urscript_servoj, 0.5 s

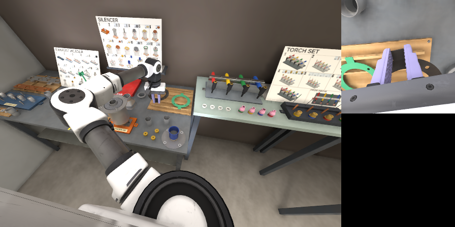R joints -66 104 98 90 76 83 -29, 758 207 117, -1 1 -100, -13 99 1, 21. Torso joints 561. Base. Head 11 49. Camera 247 15 610, 65 13 -75, 20 -98 0
servoj([-1.1528, 1.8118, 1.7148, 1.5662, 1.3301, 1.4406, -0.5111])
rq_move(207)
set_torso([0.561])
set_base([0.000, 0.000, 0.0000])
set_head([0.1994, 0.8477])

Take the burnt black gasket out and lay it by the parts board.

servoj([-1.1378, 1.7100, 1.8169, 1.5739, 1.4328, 1.3312, -0.5331])
rq_move(255)
set_base([0.000, 0.000, -0.0002])
set_head([0.1980, 0.8477])
